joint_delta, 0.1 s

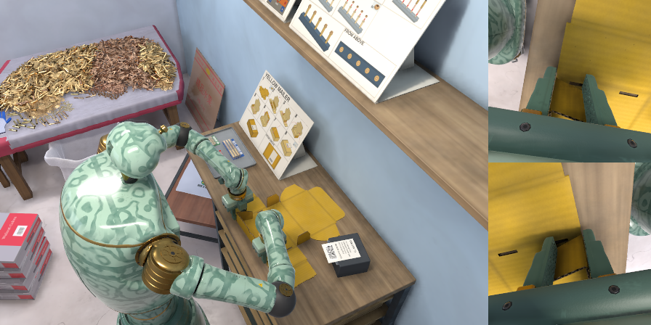R joints 69 35 -86 104 95 -101 10, 434 -135 27, 0 0 -100, -100 -2 0, 33. L joints 72 27 -89 102 96 -102 19, 427 88 29, 0 0 -100, 100 3 0, 33. Torso joints 309. Base. Camera 21 -848 1346, 30 64 -71, 89 -46 -4

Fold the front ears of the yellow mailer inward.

R504523508500504509531500 L511522505497517500532500 B500500500
